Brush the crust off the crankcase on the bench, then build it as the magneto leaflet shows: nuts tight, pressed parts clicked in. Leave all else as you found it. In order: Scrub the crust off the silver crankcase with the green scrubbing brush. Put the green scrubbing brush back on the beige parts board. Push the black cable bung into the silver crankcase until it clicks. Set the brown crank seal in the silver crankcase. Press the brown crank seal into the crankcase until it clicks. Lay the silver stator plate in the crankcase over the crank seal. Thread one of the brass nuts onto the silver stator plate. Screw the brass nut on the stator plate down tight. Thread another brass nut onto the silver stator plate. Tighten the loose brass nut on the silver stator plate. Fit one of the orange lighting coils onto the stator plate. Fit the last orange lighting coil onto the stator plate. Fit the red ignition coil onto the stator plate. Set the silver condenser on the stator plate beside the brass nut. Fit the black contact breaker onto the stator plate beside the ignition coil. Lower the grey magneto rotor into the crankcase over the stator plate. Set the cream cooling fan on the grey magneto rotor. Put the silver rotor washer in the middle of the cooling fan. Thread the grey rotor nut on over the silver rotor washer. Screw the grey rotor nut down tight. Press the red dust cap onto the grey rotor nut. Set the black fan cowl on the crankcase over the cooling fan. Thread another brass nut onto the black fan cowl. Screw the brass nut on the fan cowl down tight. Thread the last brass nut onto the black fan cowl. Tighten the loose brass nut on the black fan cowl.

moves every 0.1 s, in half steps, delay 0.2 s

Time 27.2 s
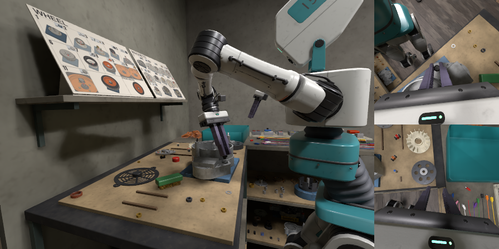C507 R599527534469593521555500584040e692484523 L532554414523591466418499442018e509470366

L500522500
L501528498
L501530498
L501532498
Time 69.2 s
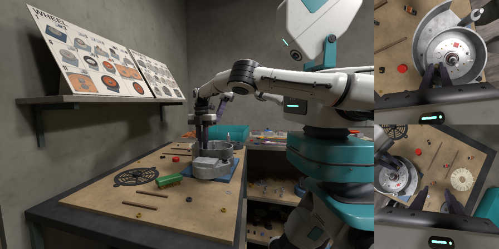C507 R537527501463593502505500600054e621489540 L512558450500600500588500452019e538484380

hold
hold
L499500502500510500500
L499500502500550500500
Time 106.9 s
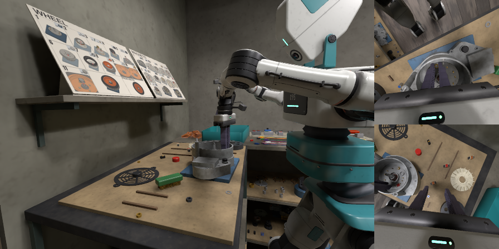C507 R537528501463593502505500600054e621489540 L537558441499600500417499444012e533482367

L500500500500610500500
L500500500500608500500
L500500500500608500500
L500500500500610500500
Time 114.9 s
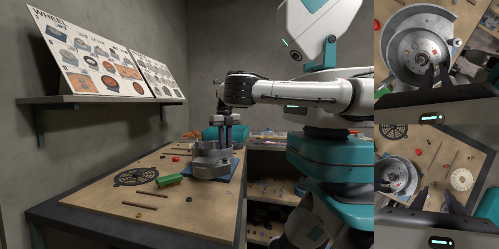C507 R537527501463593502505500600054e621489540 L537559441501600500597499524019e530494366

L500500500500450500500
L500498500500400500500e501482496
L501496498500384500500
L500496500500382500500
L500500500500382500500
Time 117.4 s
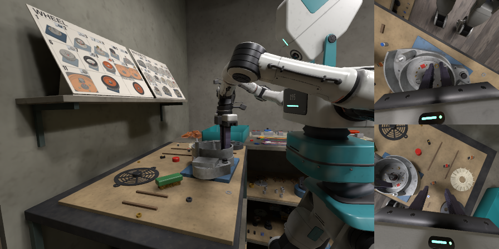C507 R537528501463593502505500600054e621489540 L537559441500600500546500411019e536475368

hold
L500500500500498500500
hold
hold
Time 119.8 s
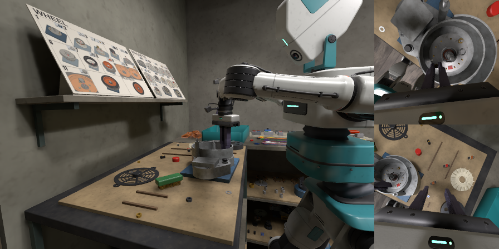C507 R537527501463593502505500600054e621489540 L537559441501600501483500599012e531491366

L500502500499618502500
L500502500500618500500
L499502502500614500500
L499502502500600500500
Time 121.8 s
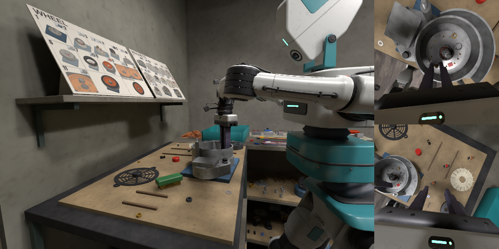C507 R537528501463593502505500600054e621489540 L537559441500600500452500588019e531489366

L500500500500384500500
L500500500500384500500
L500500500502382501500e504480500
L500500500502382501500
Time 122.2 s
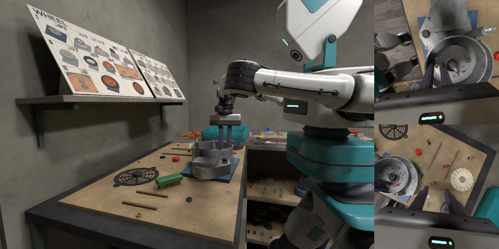C507 R537528501463593502505500600054e621489540 L537559441500600500402500517019e532486366

L500498500500382500500
L500500500501382498500
L500500500500382500500
L500500500500382500500
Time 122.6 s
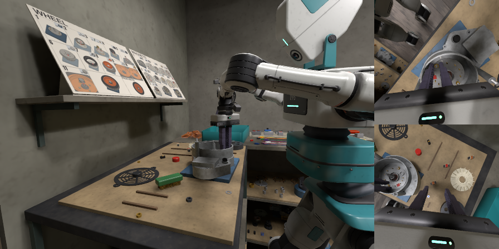C507 R537528501463593502505500600054e621489540 L537559441500600500425500434019e533482366

L500500500500382500500e509474504
L500500500500382500500
L500500500500386500500
L500502500500400500500
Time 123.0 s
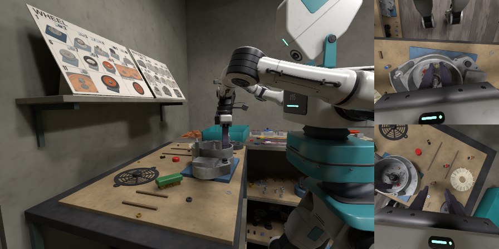C507 R537527501463593502505500600054e621489540 L537559441500600500517500401019e535477367

L500504500500420500481
L502502501500454500500
hold
L500500500500498500500
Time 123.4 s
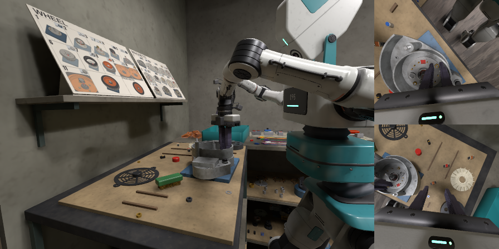C507 R537528501463593502505500600054e621489540 L537559441500600500569500427019e536474368

hold
hold
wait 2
L500500500500546500500
L500500500500592500500
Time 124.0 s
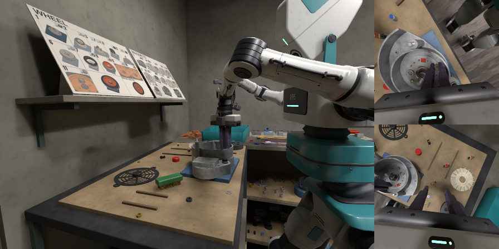C507 R537527501463593502505500600054e621489540 L537559441500600500570500428012e536474368

L500500500500606500500
L500500500500606500500
L500502500500606500500
L500502500500606500500
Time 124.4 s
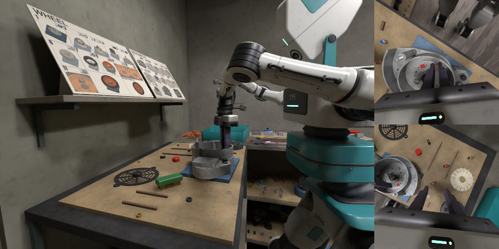C507 R537527501463593502505500600054e621489540 L537559441500600500502500400012e534478367

L500502500500608500500
L499502502500608500500
L499502502500606500500
L499502502500606500500
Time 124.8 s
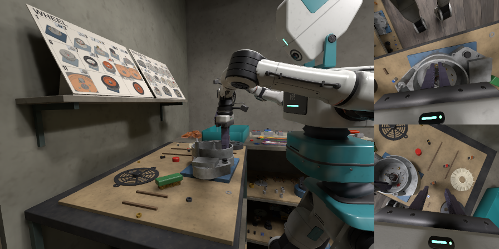C507 R537527501463593502505500600054e621489540 L537559441499600500436499423012e533482367

L499502502500608500500
L499502502500608500500
L499502502500606500500
L499502502500606500500
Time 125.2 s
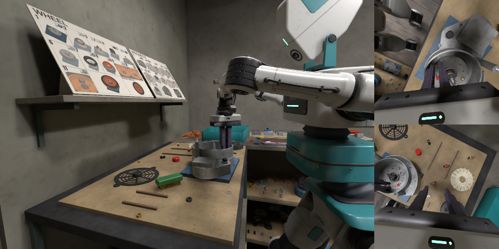C507 R537527501463593502505500600054e621489540 L537559441499600500400499494012e532486366

L499502502500608500500
L499502502500608500500
L500502500500606500500e499504502
L500502500500604500500
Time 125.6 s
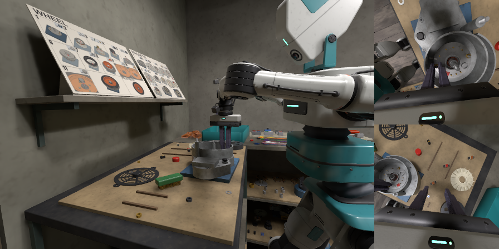C507 R537527501463593502505500600054e621489540 L537559441500600501435499576012e531489366

L500502500500594500500
L500502500500582500500
L500500500500572500500
L500500500500562500500
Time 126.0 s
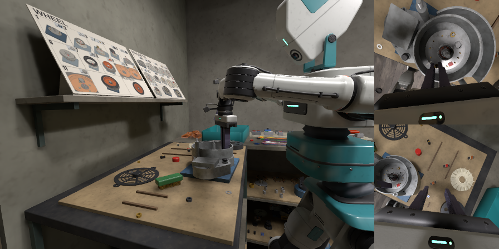C507 R537527501463593502505500600054e621489540 L537559441500600501493499600012e531491366

L500500500500554500500
L500500500500550500500
L500500500500544500500
L500500500500538500500
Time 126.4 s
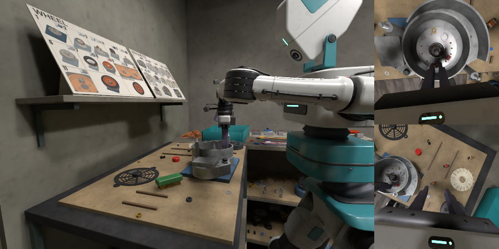C507 R537528501463593502505500600054e621489540 L537559441501600501541499591012e531492366

L500500500499524502500
hold
hold
L500500500498502499510
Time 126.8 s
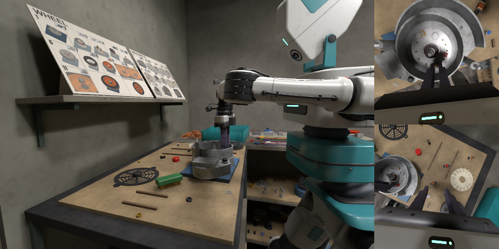C507 R537527501463593502505500600054e621489540 L537559441500600500556500583013e531492366

L500500500500502500504
hold
L500500500500500500500
hold
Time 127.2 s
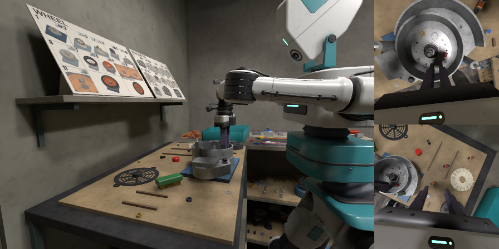C507 R537528501463593502505500600054e621489540 L537559441500600500557500582023e531492366

hold
R499500502500502500500 L500498500
R489508511497514501500 L501484498
R476516523494530500500 L500464496
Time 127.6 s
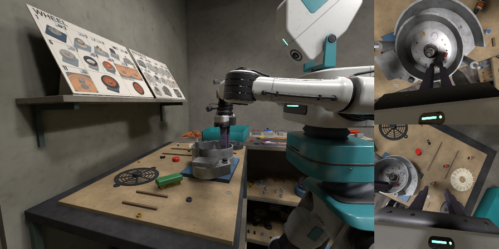C507 R537527501463593502505500600054e621489540 L537559441500600500557500582017e531492366

R462526537489554500500 L495440481
R452532548484576502500 L487426461501498503500
R451532550483586506500 L479440432502496505500
R454528547484590509500e467488492 L475460409503494508500
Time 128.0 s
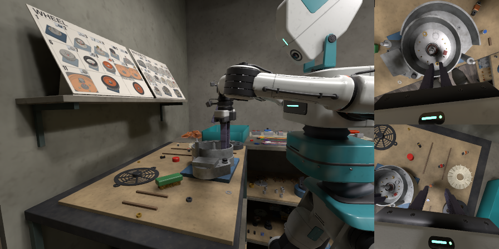C507 R531532508464593507536506593054e617489540 L536549438500600500557500582017e531486361

R458526542483592511500 L472474399503492510500
R462524539484592513476 L469480396503490510500
R466524538485590518500 L468482398504490512500
R467522537488590521500 L468482398504490512500e522496391
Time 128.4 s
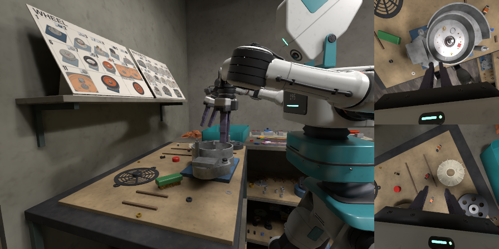C507 R521538518468593519586520548054e609487538 L530541418493600503552501585017e530483339

R467520537487590523500 L468482398504490512500e532496394
R465522536488590525500e465496486 L469482396504490512500
R466520534489588530500e466498487 L468482398504490512500
R467520535490588532500e468504488 L468482398506490511500
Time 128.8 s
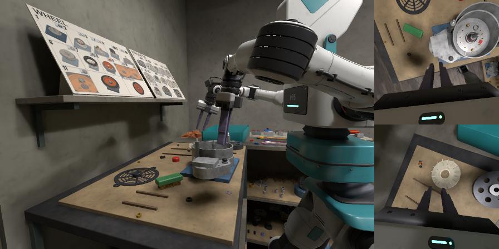C507 R514543526471591531591536480030e601487535 L523537395482598507545502589017e537483314

R467520535491586535500e463504484 L468482398506490511500
R467520535490586537500 L468482398505490510500
R467518535491584540500 L468480398505490510500
R467520535492582542500 L470480399505492510500
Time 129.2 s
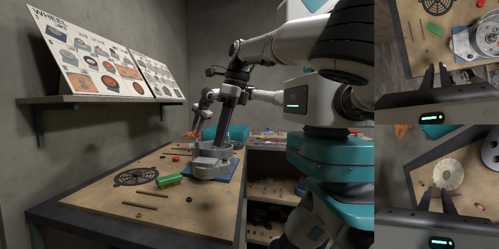C507 R506548535475586544540551424030e593488532 L515532370472595511537501593017e550488292

R465520536495582545500 L473482404503494508500
R464520538495582547500 L476486416502494505500
R464524538495578552500 L482490442
R462524539496576554500 L490494464499498502500
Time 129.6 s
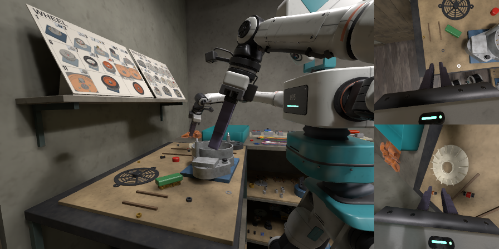C507 R499552542479581554480550416030e584492527 L509528351466593513533499594017e565494279

R455524540498576555500 L496498483
R448526540498574555500
R442528540498566555500
R440526535500556549500
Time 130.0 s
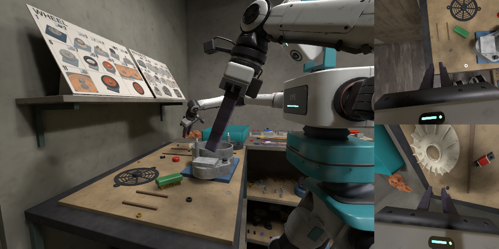C507 R490558551483575564420528446030e573499519 L507527344465593513532499595017e568495278

R452518525502534533500
R467510513502512516500
R483502506500502504500
R493500502500500500500
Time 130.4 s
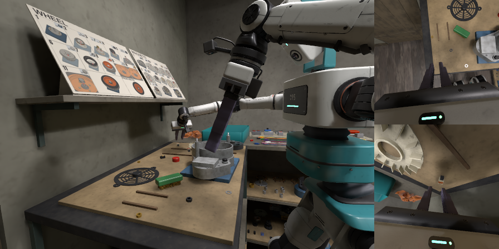C507 R478563558484569570402500478030e563506507 L507528344465593512532500595017e568495278

R498500499
hold
R500502500
R501512498
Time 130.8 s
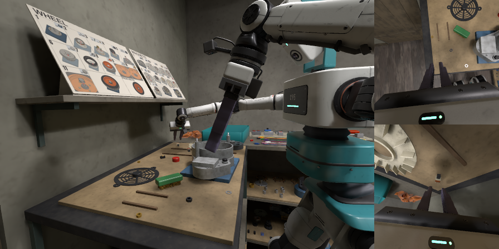C507 R477563558485569570402500478030e562506506 L507527344465593512532500595017e568495278

R501524498
R499528497
R499526497
R501518498
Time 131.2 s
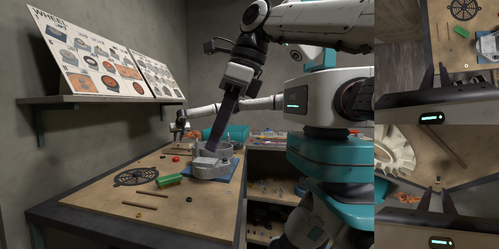C507 R477568558484569570402500478030e562508505 L507527344465593512532500595017e568495278

hold
hold
R499500502500500500470
hold
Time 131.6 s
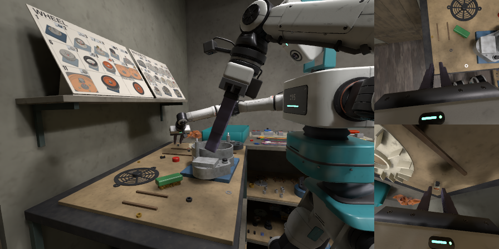C507 R478570558484569570402500478030e562509504 L507527344465593512532500595017e568494278

hold
hold
hold
hold
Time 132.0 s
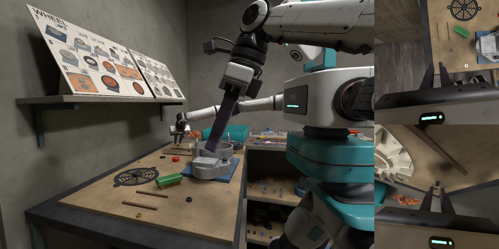C507 R477570558484569570402500478017e562509504 L507527344465593512532500595017e568495278

R501498498
R501486496
R504470489
R514466463500498500500
R523468434500496500500e522464536
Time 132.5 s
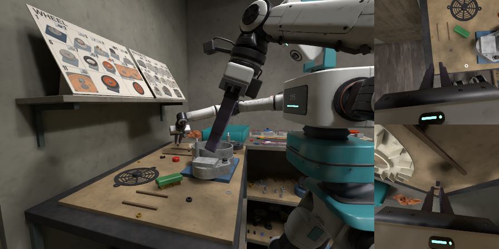C507 R478568557484569570402500478017e562507506 L507527344465593512532500595017e568495278

R530468415498494499500
R532468405498494499500
R533468403498494499500
R533468403498492499500
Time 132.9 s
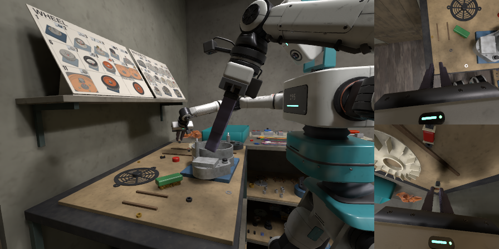C507 R483560542481569569403500474017e568500513 L507527344465593512532500595017e568494278

R532468401499490497500
R532468401499490497500
R532468401498490499500
R532468401498490499500
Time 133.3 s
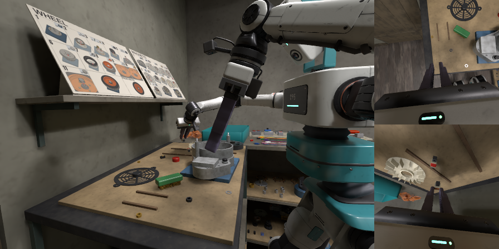C507 R489553520476570568406500467017e568496514 L507527344465593512532500595017e568494278

R532468401498488499500e484472475
R532468401499488497500e483452466
R532468401501488498500e483436455
R532468401500490500500e486426447
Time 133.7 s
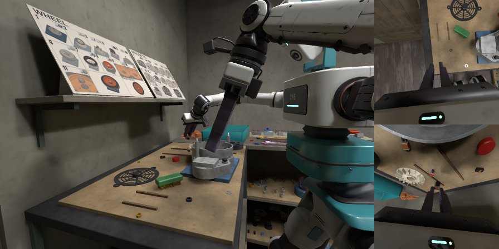C507 R496546499470570565409499459017e566489509 L507528344465593512532500595017e568494278

R532468401500490500500e489422438
R531468403500490500500e495420430
R531468403500490500500e499424425
R533468403501490498500e502434422
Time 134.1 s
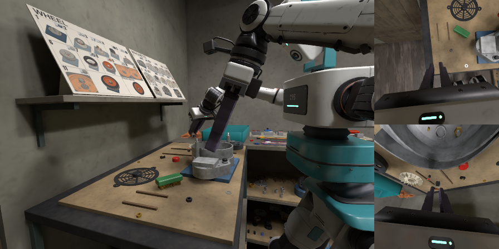C507 R504538474464570562413499450017e563473496 L507528344465593512532500595017e568495278

R533472401501492498500e502448422
R531480403500492500500e505458419
R527506414500494500500e501474423
R523538429500494500500e491500434
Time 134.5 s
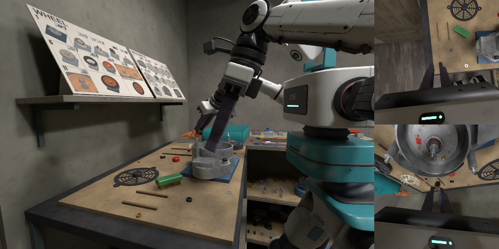C507 R510532455460569560416500445017e564460478 L507527344465593512532500595017e568494278

R515562454
R509574478
R503560493
R501538496
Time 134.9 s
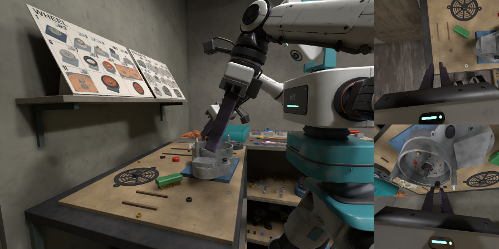C507 R515542442458569559418500442017e560464466 L507527344465593512532500595017e568494278

R500516500
hold
R500500500
hold
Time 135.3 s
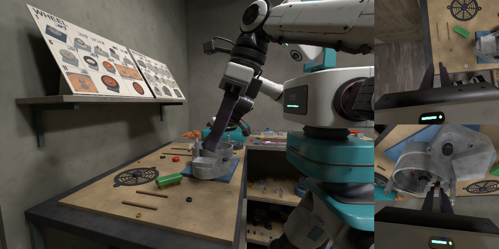C507 R515549441458569559418500442017e559466465 L507527344465593512532500595017e568494278

hold
R500508500
R499516502500502500500
R499520502
R500520500
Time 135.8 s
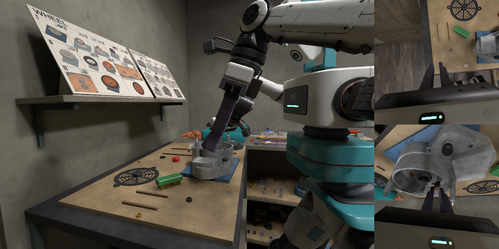C507 R515551441459569559418500443017e558468465 L507527344465593512532500595017e568495278

R500518500
R500516500
hold
hold
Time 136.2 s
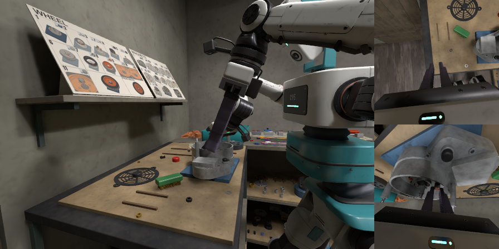C507 R515554441459569560418500443017e557470464 L507527344465593512532500595017e568494278

R500506500
hold
R500500500500500500500
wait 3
R500500500500500500510
R500500500500500500508
hold
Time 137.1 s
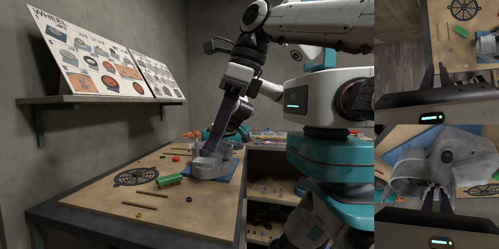C507 R515554441459569560418500443017e557470464 L507527344465593512532500595017e568495278

hold
hold
R500490500498500499500
R500478500
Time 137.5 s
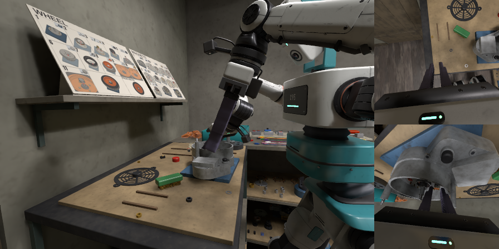C507 R515554441459569560418500443025e557470464 L507527344465593512532500595017e568494278

R502452507498500499500
R502426516498500499500
R507426539491502495500
R511444562483504489505
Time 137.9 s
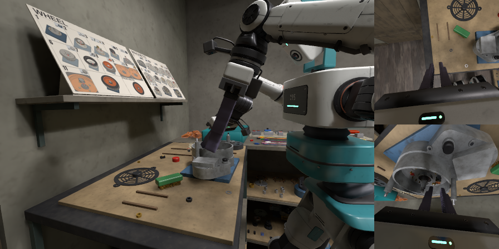C507 R515544443459570558418499443025e560464469 L507527344465593512532500595017e568494278

R512472580475504486500
R516498587470506484500
R517512590467506481500
R519518591464508478500
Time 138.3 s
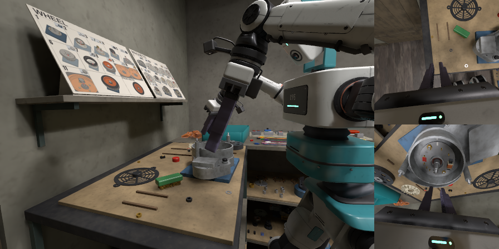C507 R518537459468583545416497446030e570461494 L507527344465593512532499595017e568495278

R519518591464508478500
R519518591465508478500e566544591
R518524588468508477500e558542572
R517534584469508480500
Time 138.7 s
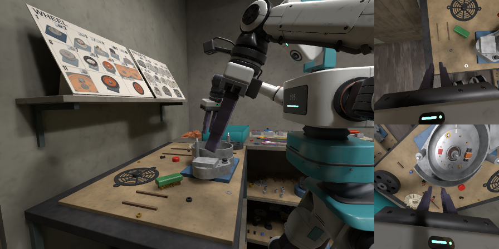C507 R523541482487597518412497452030e584470519 L507527344465593512532500595017e568495278

R515552572475506482500
R512572558482504487500
R505578536490504492500
R502574518
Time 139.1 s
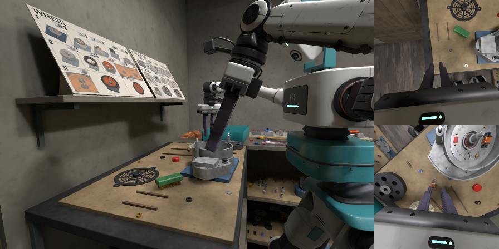C507 R526555496500600500410500456030e592481530 L507527344465593512532500595017e568495278

R502556507
R501538503
R500518500
hold
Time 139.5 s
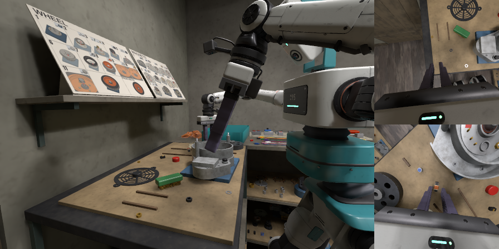C507 R526565498500600500410500457030e592487531 L507527344465593512532500595017e568494278

hold
hold
R500512500500498500500
R501526498
R501530498
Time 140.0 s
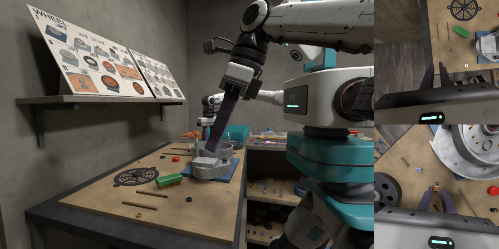C507 R526567497500600500410500456030e592487531 L507527344465593512532500595017e568494278

R500524500
R500514500
R500508500500500500470
hold
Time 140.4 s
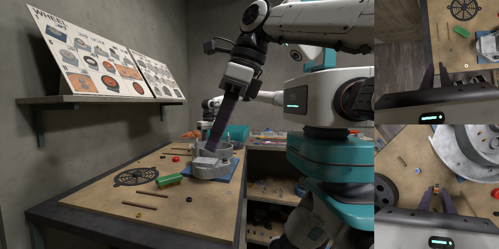C507 R526571497500600500410500456030e591489531 L507527344465593512532500595017e568494278

hold
hold
hold
hold
